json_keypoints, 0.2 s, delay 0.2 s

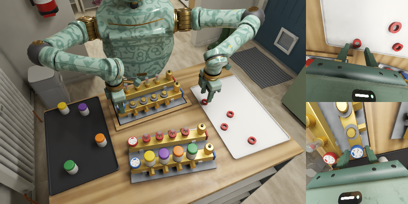R 500 -99 80, 1 0 -100, 97 23 1, 48. L 471 283 57, 0 0 -100, 98 19 0, 46. Base. Camera 1056 15 767, -63 3 -78, 10 99 -4
{"right": {"points": [499.8, -99.3, 199.8, 467.4, -107.3, 79.6, 533.6, -91.6, 80.0]}, "left": {"points": [471.5, 283.1, 177.0, 503.9, 289.2, 57.0, 438.8, 276.5, 57.1]}, "base": [0.0, 0.0, 0.000]}

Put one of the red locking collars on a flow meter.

{"right": {"points": [500.3, -99.9, 199.3, 467.6, -107.9, 79.2, 533.8, -92.2, 79.4]}, "left": {"points": [471.4, 283.6, 141.2, 504.1, 289.6, 21.2, 438.9, 276.9, 21.2]}, "base": [-0.1, -0.1, 0.000]}
